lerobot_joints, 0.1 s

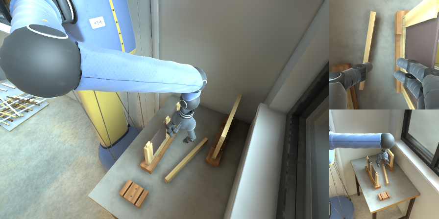R joints 99 25 -120 107 -64 5 -13, 680 -82 215, -9 0 -100, -100 -4 9, 48, tips 0 -36 176, 15 35 178, -15 34 178. Torso joints 921. Base. Camera 922 -527 929, -42 55 -72, 79 62 2
{"j1.pos": 99.0, "j2.pos": 24.8, "j3.pos": -120.0, "j4.pos": 106.7, "j5.pos": -63.9, "j6.pos": 5.3, "j7.pos": -12.6, "grip.pos": 31, "thumb_x.pos": 0.0, "thumb_y.pos": -35.8, "thumb_z.pos": 176.4, "index_x.pos": 15.2, "index_y.pos": 34.7, "index_z.pos": 178.1, "middle_x.pos": -15.2, "middle_y.pos": 34.4, "middle_z.pos": 178.2, "t1.pos": 921.2, "forward.pos": 0.0, "left.pos": 0.0, "turn_left.pos": 0.0}

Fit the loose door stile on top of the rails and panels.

{"j1.pos": 95.5, "j2.pos": 20.0, "j3.pos": -119.6, "j4.pos": 98.4, "j5.pos": -62.8, "j6.pos": 4.9, "j7.pos": -12.1, "grip.pos": 31, "thumb_x.pos": 0.0, "thumb_y.pos": -35.1, "thumb_z.pos": 176.4, "index_x.pos": 15.2, "index_y.pos": 34.9, "index_z.pos": 178.1, "middle_x.pos": -15.2, "middle_y.pos": 34.6, "middle_z.pos": 178.2, "t1.pos": 921.1, "forward.pos": 0.0, "left.pos": 0.0, "turn_left.pos": 0.0}
